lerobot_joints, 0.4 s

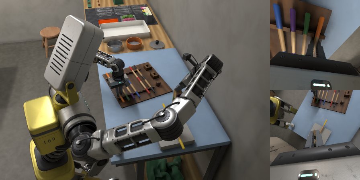R joints 119 27 -105 56 145 -101 -82, 496 -130 318, -24 49 -84, 89 45 1, 8. L joints 79 62 -87 122 82 -87 -32, 364 239 30, 0 0 -100, -100 3 0, 10. Torso joints 299. Base. Camera -23 -724 1005, 34 66 -68, 89 -45 0
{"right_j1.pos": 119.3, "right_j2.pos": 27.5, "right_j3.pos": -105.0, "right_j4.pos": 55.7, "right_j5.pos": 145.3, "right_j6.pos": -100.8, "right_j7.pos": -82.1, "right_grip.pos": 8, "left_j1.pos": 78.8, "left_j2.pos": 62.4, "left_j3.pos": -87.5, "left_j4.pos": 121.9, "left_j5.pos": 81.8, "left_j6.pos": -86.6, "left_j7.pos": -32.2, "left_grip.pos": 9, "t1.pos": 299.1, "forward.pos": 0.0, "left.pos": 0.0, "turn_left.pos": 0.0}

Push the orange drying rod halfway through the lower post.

{"right_j1.pos": 118.7, "right_j2.pos": 27.5, "right_j3.pos": -105.5, "right_j4.pos": 56.2, "right_j5.pos": 144.8, "right_j6.pos": -100.4, "right_j7.pos": -82.2, "right_grip.pos": 0, "left_j1.pos": 83.0, "left_j2.pos": 62.7, "left_j3.pos": -85.1, "left_j4.pos": 122.5, "left_j5.pos": 86.7, "left_j6.pos": -90.8, "left_j7.pos": -32.1, "left_grip.pos": 0, "t1.pos": 298.6, "forward.pos": 0.0, "left.pos": 0.0, "turn_left.pos": 0.0}
